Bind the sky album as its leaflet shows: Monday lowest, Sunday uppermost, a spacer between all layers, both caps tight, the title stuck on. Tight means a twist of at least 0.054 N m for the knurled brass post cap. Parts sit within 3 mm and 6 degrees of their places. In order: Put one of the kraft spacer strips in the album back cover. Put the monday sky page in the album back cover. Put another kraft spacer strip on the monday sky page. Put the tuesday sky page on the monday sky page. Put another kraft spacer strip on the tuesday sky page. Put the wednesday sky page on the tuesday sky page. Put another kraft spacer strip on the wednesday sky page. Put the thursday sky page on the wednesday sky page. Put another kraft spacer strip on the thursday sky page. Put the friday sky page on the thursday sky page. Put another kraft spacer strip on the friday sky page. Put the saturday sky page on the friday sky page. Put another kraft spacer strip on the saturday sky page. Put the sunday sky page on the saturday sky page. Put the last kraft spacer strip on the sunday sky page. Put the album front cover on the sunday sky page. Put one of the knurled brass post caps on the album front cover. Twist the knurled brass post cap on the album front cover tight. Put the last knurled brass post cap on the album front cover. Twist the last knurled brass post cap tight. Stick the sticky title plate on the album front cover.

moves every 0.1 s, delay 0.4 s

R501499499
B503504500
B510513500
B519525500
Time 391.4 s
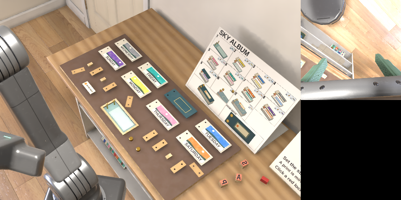C553 R377742450500600500401500516110e419634384

B527535500
B532542500
B534545500
B533543501
R501500500 B529538501
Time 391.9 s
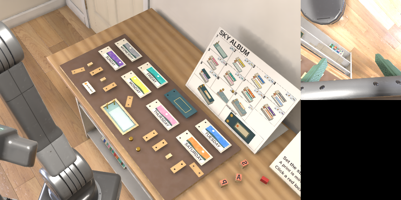C553 R369741458500600500401500516110e411634392

B522529500
B513517500
hold
hold
hold
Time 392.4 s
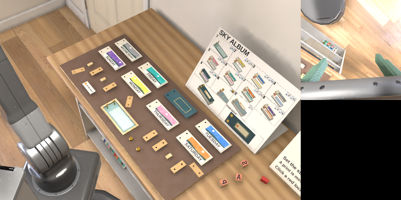C553 R350742479501600500401501515110e393634412

hold
hold
hold
hold
R508500503500503500500
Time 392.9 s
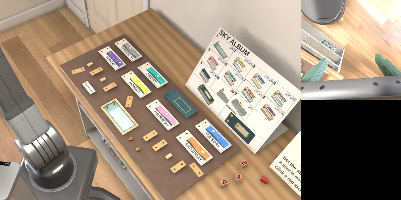C553 R349742479500600500401500515110e392634413

R517500509500506500500
R530501515500510500500
R540503518500513500500
R547504519500515500500
R550505518500516500500
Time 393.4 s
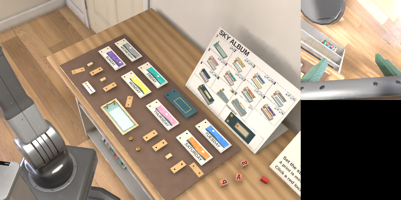C553 R352742481501600500402501520110e392634414

R551505516501517500500
R552506513501517499497
R553507510500516499500
R553508508500516500491
R552509507500517500500
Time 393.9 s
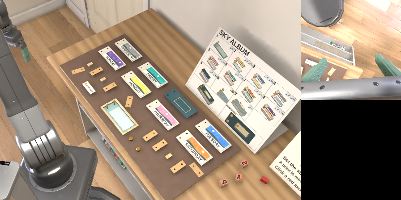C553 R376745491500600500411500546110e399634418

R552510504500517499494
R553511501500516499500
R553511500501516499494
R552512498501516499500
R551513495500516499494
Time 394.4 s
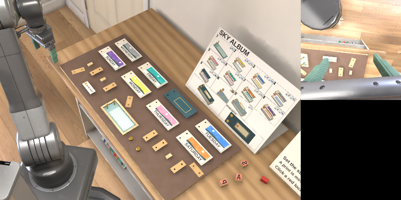C553 R405749496500600499430500572095e407635422

R551514493500517499500
R551515491500517499494
R550516488500516500500
R549517487500516500495
R547518485500517499500
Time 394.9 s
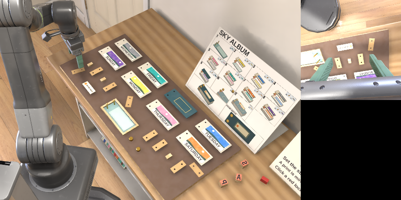C553 R430756495500600500452500588083e414636426

R546520483500517499500
R544521480500516499500
R542523478500516499500
R538525477500516499500
R532525477500515499500
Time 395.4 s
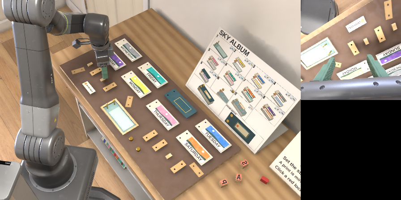C553 R459766487499600500485500599072e428639433

R522520482500511499500
R512514488500507499500
R504508493
hold
R500499499500500500500
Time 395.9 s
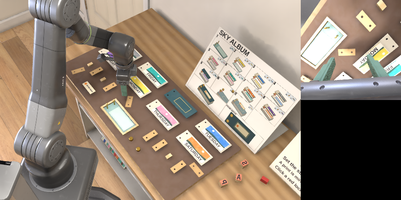C553 R478779476500600500512500599072e441644438

hold
R499499500
R499500500
R500504499
R500509498
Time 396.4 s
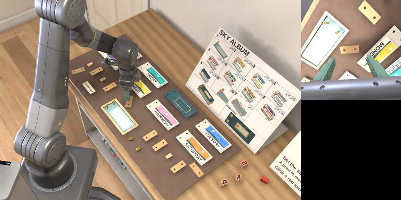C553 R479781474500600500515500599072e442645439

R500516497
R501521497
R501523498
R500522498
R499517498
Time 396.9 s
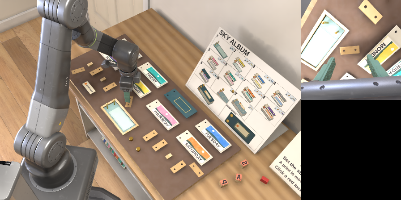C553 R480785474500600500515500599072e444647442

R499511499
R499506499
R499503499
hold
hold
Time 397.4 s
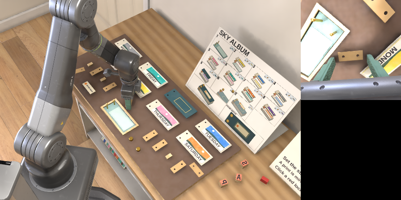C553 R480796473500600500515500599072e448653449

R499500500500500500481
hold
hold
R500500499
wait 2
R499496499
R499490499500500500494
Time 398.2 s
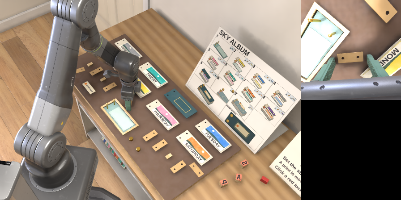C553 R480796474500600500515500599072e448654450

R497481498500507500500
R494473496500519500500
R488473493500527500500
R480479488500529500500
R473488485500531500500
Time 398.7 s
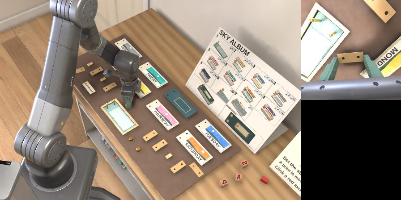C553 R480795474500600500515500599058e448653448

R468495482500533500500
R471499484500528500500
R479500488500519500500
R489500493500510500500
R496500497
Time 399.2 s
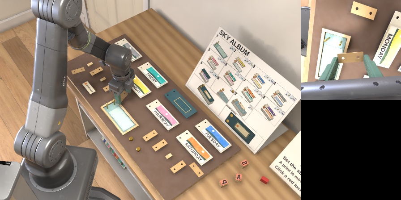C553 R472783469500600500559500581057e439644438

R499500499
hold
hold
R497501503500501500500
R495503506
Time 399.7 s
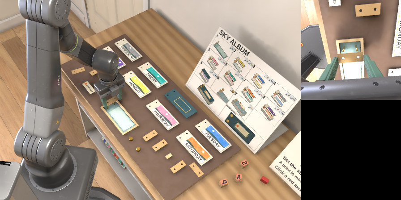C553 R462783464500600500581500559057e434641435

R495504505
R497505502
R498505500
R499504500
R500504500
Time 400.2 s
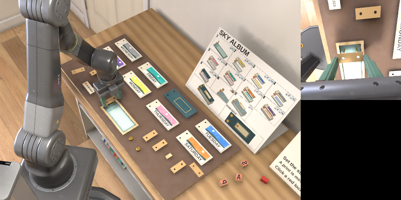C553 R461785466500600500581500559057e433642437

R500505499
R500508499
R499511499
R499512499
R500511499
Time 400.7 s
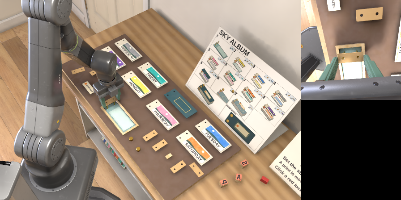C553 R461787466500600500581500559057e434644440

R500508500
R500505500501500500515
hold
R499500499500500500500
hold
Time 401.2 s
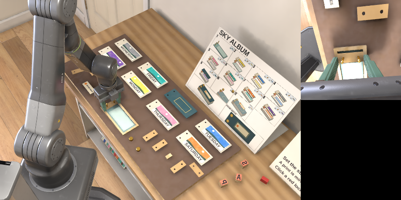C553 R461793466500600500581500559057e436648446

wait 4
R500499499
hold
hold
hold
R499493499
R500485500
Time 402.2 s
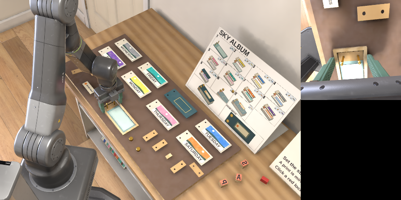C553 R461794466500600500581500559072e436648447

R502477504
R505473511
R510477520
R515483529
R519491537
R520498541
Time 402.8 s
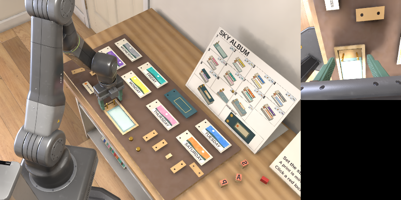C553 R461787467500600500581500559072e434643439

R521504541
R521507540
R519511537
R516513533
R511512523
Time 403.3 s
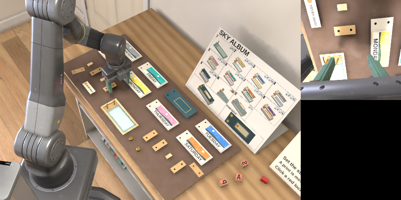C553 R469781483500600500581500559072e436646443

R506509512
R502505504
hold
hold
hold
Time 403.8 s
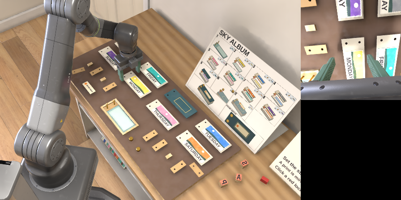C553 R479787503500600499581500559072e443657456

R499502500
R499506500
R499511499
R499513499
R499511499
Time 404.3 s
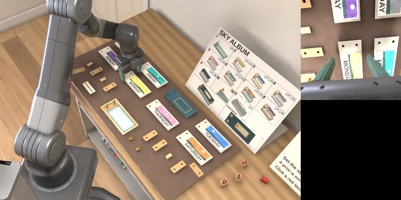C553 R480789503500600500581500559072e443658457

R499507499
R499503499
hold
hold
R500499499500499500481
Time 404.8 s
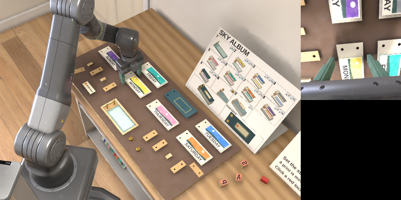C553 R479795503500600500581500559072e444661460

hold
hold
hold
hold
hold
R499498500
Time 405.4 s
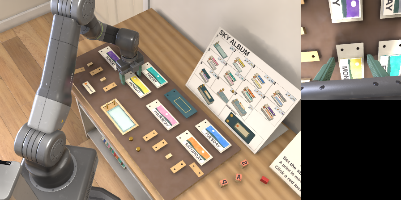C553 R480795503500600500580500559072e444661460

R499492499500500500494
R499486498
R497479492
R495476484
R492479472
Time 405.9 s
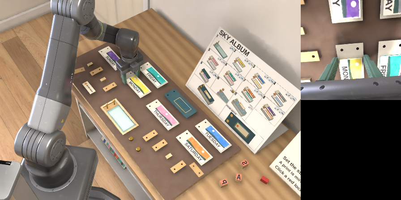C553 R479794503500600500581500559057e444661460

R488485462
R486491456
R486496454
R486500453
R486501454
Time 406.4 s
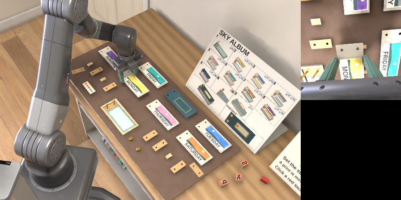C553 R476783492500600500581500559057e440651449

R486501456
R488502460
R491502470
R494501481
R497500491
